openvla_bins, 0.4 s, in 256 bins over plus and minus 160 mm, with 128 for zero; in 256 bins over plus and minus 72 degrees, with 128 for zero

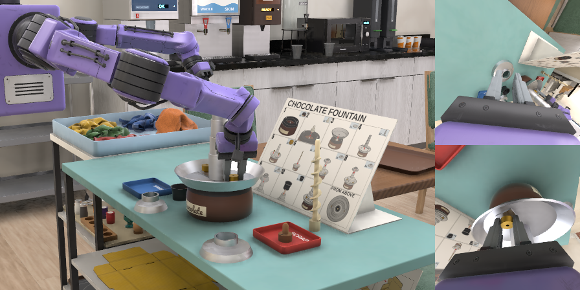R 40 77 1515, -6 79 61, -99 5 -16, 25. L -30 -139 1949, 36 91 -20, 57 -38 -73, 26. Base. Camera 537, 0 -97 -23

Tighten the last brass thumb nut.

128 128 128 128 188 142 47 128 128 128 128 128 128 70 128 128 128
